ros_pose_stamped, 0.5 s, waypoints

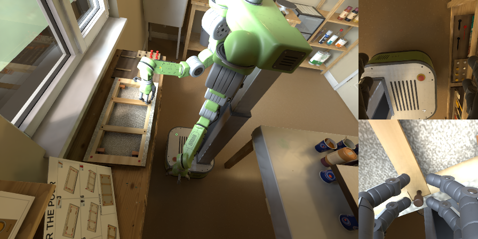R 399 -19 847, 1 1 -100, -37 -93 -1, 20, tips 19 -18 147, 18 18 147, -18 19 147, -18 -19 147. L 148 349 572, 0 0 -100, 99 -11 0, 126, tips 18 74 147, 18 -74 147, -18 -74 147, -18 74 147. Base. Camera 276 654 1636, -9 -57 -82, -99 -5 14
right_pose: {position: {x: 0.3994, y: -0.0193, z: 0.8467}, orientation: {x: -0.982, y: 0.190, z: -0.003, w: 0.004}}
right_gripper: {position: 0.0202}
right_thumb: {thumb_x: 0.0187, thumb_y: -0.0179, thumb_z: 0.1470}
right_index: {index_x: 0.0184, index_y: 0.0183, index_z: 0.1469}
right_middle: {middle_x: -0.0184, middle_y: 0.0186, middle_z: 0.1467}
right_ring: {ring_x: -0.0184, ring_y: -0.0188, ring_z: 0.1468}
left_pose: {position: {x: 0.1478, y: 0.3487, z: 0.5719}, orientation: {x: -0.746, y: -0.666, z: 0.000, w: 0.001}}
left_gripper: {position: 0.1261}
left_thumb: {thumb_x: 0.0184, thumb_y: 0.0740, thumb_z: 0.1466}
left_index: {index_x: 0.0184, index_y: -0.0741, index_z: 0.1465}
left_middle: {middle_x: -0.0184, middle_y: -0.0741, middle_z: 0.1465}
left_ring: {ring_x: -0.0184, ring_y: 0.0741, ring_z: 0.1465}
base: {forward: 0.0000, left: 0.0000, turn_left: 0.000}

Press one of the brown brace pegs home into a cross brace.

right_pose: {position: {x: 0.4001, y: -0.0199, z: 0.8609}, orientation: {x: -0.982, y: 0.190, z: -0.003, w: 0.004}}
right_gripper: {position: 0.0204}
right_thumb: {thumb_x: 0.0188, thumb_y: -0.0181, thumb_z: 0.1470}
right_index: {index_x: 0.0184, index_y: 0.0187, index_z: 0.1470}
right_middle: {middle_x: -0.0184, middle_y: 0.0188, middle_z: 0.1469}
right_ring: {ring_x: -0.0184, ring_y: -0.0191, ring_z: 0.1471}
left_pose: {position: {x: 0.1477, y: 0.3487, z: 0.5719}, orientation: {x: -0.746, y: -0.666, z: 0.000, w: 0.001}}
base: {forward: 0.0000, left: 0.0001, turn_left: 0.000}
